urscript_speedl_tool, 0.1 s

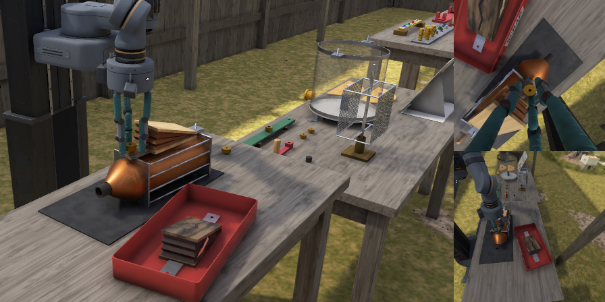R -188 493 1118, 0 100 0, -62 0 -79, 36. Base. Camera 638, 3 40 91, 100 -6 0

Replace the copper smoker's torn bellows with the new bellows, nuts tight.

speedl(in_tool([-0.001, -0.007, 0.006, 0.07, 0.04, -2.25]), a=5)
rq_move(184)
set_base([0.000, 0.000, 0.00])
